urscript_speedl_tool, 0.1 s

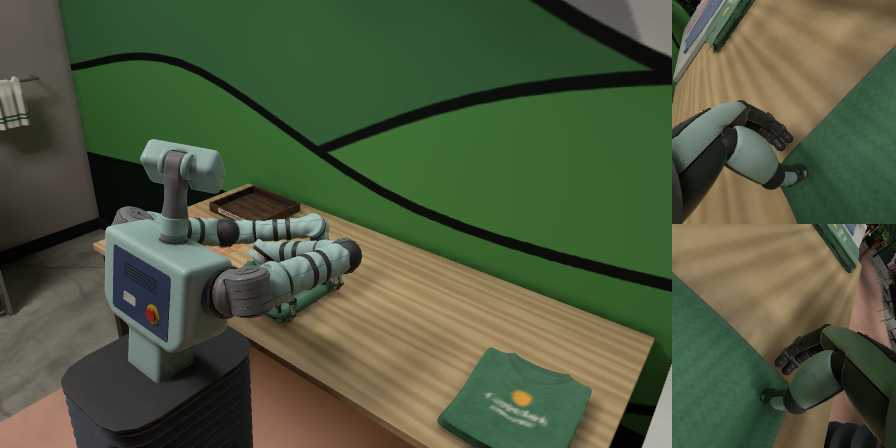R -126 991 1334, -11 99 8, 77 14 -62, 29, tips 13 19 104, 18 60 105, 4 60 106. L 5 992 1497, -11 99 9, -77 -14 62, 29, tips 13 -19 104, 18 -60 105, 3 -60 105. Base. Camera 1020, 1 45 89, 100 -3 0

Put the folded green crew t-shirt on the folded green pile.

speedl(in_tool([0.001, 0.007, 0.033, 0.00, 0.00, 0.00]), a=5) # right
rq_move(163) # right
set_thumb([0.000, 0.000, 0.000]) # right
set_index([0.000, 0.000, 0.000]) # right
set_middle([0.000, 0.000, 0.000]) # right
speedl(in_tool([-0.002, -0.003, 0.031, 0.00, 0.00, 0.00]), a=5) # left
rq_move(163) # left
set_thumb([0.000, 0.000, 0.000]) # left
set_index([0.000, 0.000, 0.000]) # left
set_middle([0.000, 0.000, 0.000]) # left
set_base([0.000, 0.000, 0.00])
